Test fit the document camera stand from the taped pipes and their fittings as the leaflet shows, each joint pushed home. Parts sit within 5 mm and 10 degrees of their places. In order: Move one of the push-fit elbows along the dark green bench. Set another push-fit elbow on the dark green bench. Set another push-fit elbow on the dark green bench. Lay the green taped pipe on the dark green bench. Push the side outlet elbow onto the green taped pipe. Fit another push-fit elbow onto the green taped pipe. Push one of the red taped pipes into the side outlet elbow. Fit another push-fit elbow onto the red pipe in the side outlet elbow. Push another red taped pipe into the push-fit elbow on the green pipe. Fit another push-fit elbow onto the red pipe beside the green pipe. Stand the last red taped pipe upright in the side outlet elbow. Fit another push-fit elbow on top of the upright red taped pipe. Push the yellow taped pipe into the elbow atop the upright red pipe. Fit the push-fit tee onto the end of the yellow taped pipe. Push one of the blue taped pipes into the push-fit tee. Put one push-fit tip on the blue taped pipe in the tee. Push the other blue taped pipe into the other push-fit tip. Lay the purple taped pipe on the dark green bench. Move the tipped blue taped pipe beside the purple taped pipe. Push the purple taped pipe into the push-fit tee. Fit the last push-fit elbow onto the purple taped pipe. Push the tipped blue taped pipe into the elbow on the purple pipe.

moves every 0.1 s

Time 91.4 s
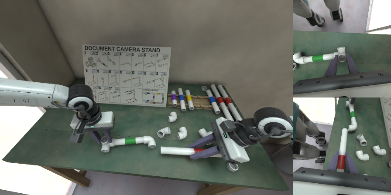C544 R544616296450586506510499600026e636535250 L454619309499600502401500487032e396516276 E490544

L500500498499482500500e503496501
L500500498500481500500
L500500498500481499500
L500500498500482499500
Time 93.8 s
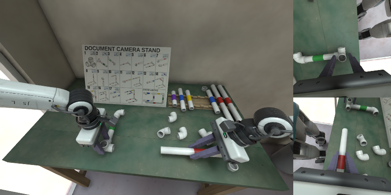C544 R544616296450586506510499600026e636535250 L454622306499600499492499400052e397514277 E490544

hold
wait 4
R498498501
R489490504500501500500
R478481507 L500499500
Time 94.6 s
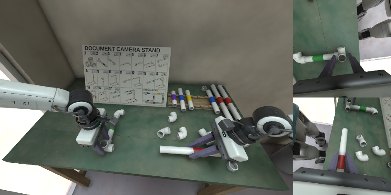C544 R542614297450586506510499599026e635535252 L453622306499600499492499400052e397514277 E490544

R466477508500502501500 L500494500
R457478507500503501500 L501486501
R452482504500502501500e477503552 L502478506
R449485503500502501500e471501555 L503473513501500499494
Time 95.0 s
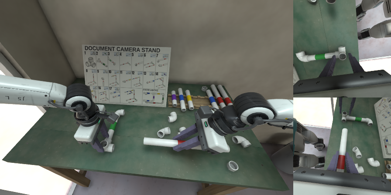C544 R524605300450586507513499599026e628537271 L454616307499600500492499400052e397511276 E490544

R448486502500503501500e466499554 L506476527502500499500
R448487502500503502500 L510481539503500499500
R448487503500502502500 L512493544504500499500
R449487502500502501500 L511503545505501499500
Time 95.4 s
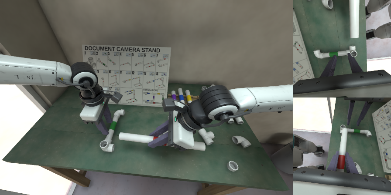C544 R501599301449585509517500599026e610537294 L458608322501600503492503400046e402511279 E490544

R449488502501503501500 L511511546505501499500
R450491501501503502500e450496529 L511516546505500499500
R455498498500503502500 L512517546505500499500
R462506495500503501500 L512515545505501499500e528518515
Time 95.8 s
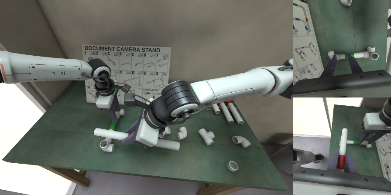C544 R479596301448585512521500598026e587536308 L463614342502600509492509401046e412519286 E490544

R469516491500503502500 L509511537e524516511
R475526488500503502500 L506507526503500500500
R481536484500504502500 L503504513
R487542482501504501500 L501501504502500500500
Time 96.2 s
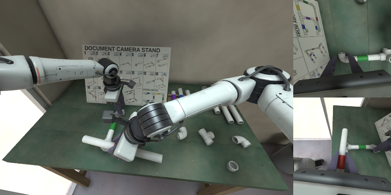C544 R467607296447584514527500596026e573546311 L466617354503599512491513401046e420525290 E490544

R491543483501504501500
R493541488500504501500
R496533496e496522494
R499522502e500509497
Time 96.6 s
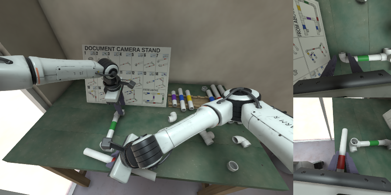C544 R463625291447583518532500595026e568560308 L466617354503599514491514401046e420524290 E490544

R501511503
R501503502500500500500
hold
hold
hold
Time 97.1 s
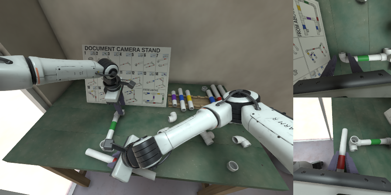C544 R463628292447583518531500595026e568561308 L466617354503599514491514401046e420524290 E490544

hold
hold
L500509501
L500519503500501501500
L501524503
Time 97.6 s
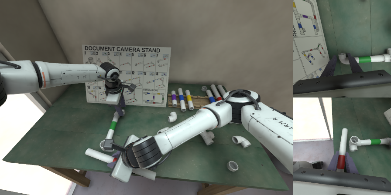C544 R463628292447583518531500595026e568560308 L466623355502599513490514401046e421527290 E490544

L501523503
L501517503
L500509502
hold
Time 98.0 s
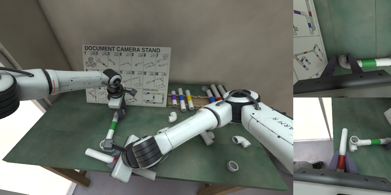C544 R463628292447583518531500595026e568560308 L466629356502599513490514401046e424532291 E490544

L500501500
L500500500500500500460
L500500500500500500460
L500500500500500500460
hold
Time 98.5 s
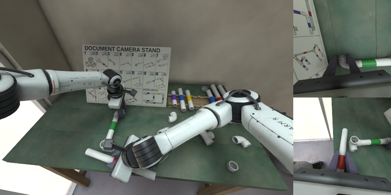C544 R463628292447583518531500595026e568560308 L466629356502599514490514401034e424533291 E490544

L500500500500500500462
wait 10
R500500502
R499500505500501500500
R499499508 L500500499
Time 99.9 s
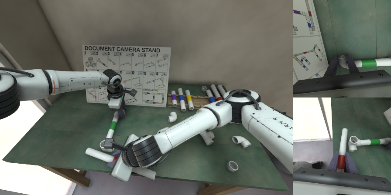C544 R463628292447583518532500595026e568560308 L466629356502599514490514401034e424533291 E490544

R499499509 L500500498
R500500509 L500500498
R501500510 L499500497
R501500511 L499500495
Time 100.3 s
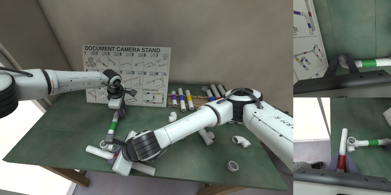C544 R463627295446583516531501595026e569559308 L466629355502599514490514402034e423532291 E490544

R501500513 L499501494
R502500515 L499502493
R503500517 L499502492
R504500520 L499503490
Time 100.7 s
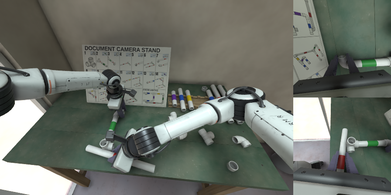C544 R463628297446583514528502596026e570558308 L466628355503599515489515402034e422531291 E490544

R504500521 L499503489
R504500524 L499504487
R504500525 L498505486
R505500528 L498506485
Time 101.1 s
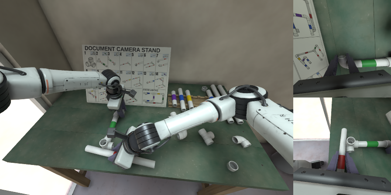C544 R462628298445583511525504597028e571557309 L466627355503599517488517402034e421530290 E490544

R506499529e502496501 L498506484
R506499528 L498506484
R505499529
L499508483
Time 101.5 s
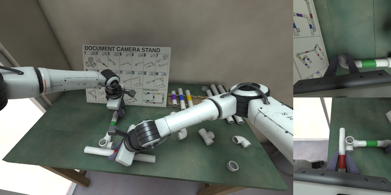C544 R463627299445583510524505597029e571555309 L466627355503598518489518402034e420530290 E490544

hold
hold
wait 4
R505499525 L499508484
R504499520 L499507486495498501512
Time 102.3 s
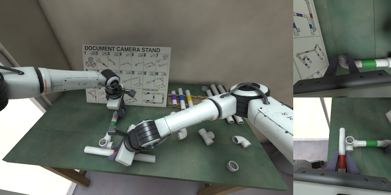C544 R463627299445583510525504597029e571555309 L466627355503598517489518402034e420530290 E490544

R502499512 L499504489
R501498503 L499501494
R500490495 L499500497
R501480491 L499500499
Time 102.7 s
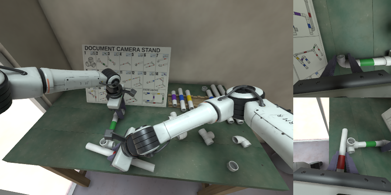C544 R462624297447583517531500595026e569557309 L466627354502599514490514402046e422530290 E490544

R509468491501501500500e505483504 L500499502
R519461497500498500500e519470505
R527463503499497500500
R531471505499496500500 L500499500
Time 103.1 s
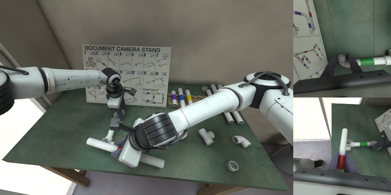C544 R472609296446583515528501596026e577547310 L466627354502599514490514401046e422531291 E490544

R533489506500495500500 L500494499
R534507506500494500500 L500488498
R537520506499494500500 L500480497500499500500
R539527507499494500500e541501477 L499475495500498499506
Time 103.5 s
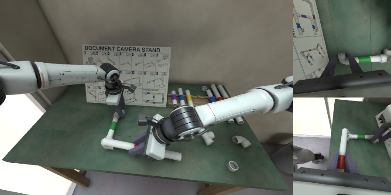C544 R487613299444583510519501598026e596544303 L466620353502599514491514401046e421527290 E490544

R540526508500494500500e538497476 L497480490499493499500e492481496
R537521508500495499500 L495488486499488499500
R522518505500497499500 L495494484499485499500
R505515503500498499500 L494497483498484499500
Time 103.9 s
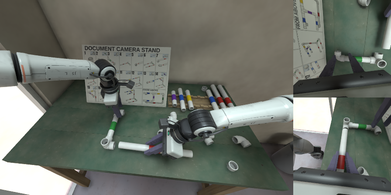C544 R499621302444582506513501599026e609544294 L464615348501599513507513401052e416520288 E490544

R498509502 L493498483498483499500
L494498483498482499500
L495498482498482499500
L494498482498483499500
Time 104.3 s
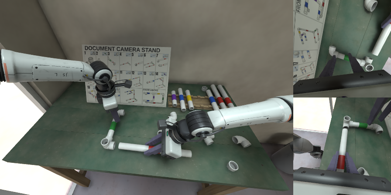C544 R499624302444583506512501599026e608545295 L461614339499599510536510407052e413516286 E490544

R500500500 L494499482498483499500
L495499482498483499500
L495499482498483499500
L494498482498482499500
